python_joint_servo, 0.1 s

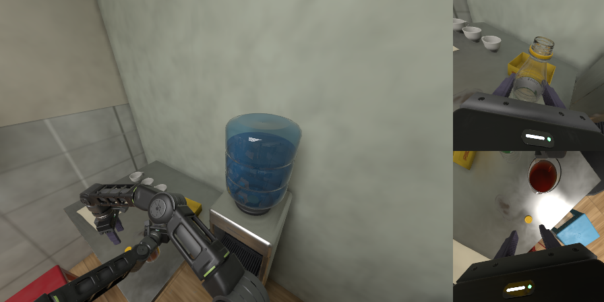R joints 5 64 28 49 -46 79 -33, 673 -148 137, 0 0 -100, -81 59 1, 55. L joints -11 77 31 86 -2 -16 124, 551 -342 111, 40 -79 -45, -89 -45 0, 63. Torso joints 519. Camera 24 -77 833, 48 -72 -50, -84 -55 0
right.servo_j([0.095, 1.117, 0.489, 0.850, -0.798, 1.372, -0.573])
right.gripper.move(0.055)
left.servo_j([-0.197, 1.341, 0.549, 1.502, -0.043, -0.280, 2.158])
left.gripper.move(0.063)
torso.move(0.519)

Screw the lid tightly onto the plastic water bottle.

right.servo_j([0.097, 1.121, 0.487, 0.855, -0.799, 1.364, -0.571])
left.gripper.move(0.055)
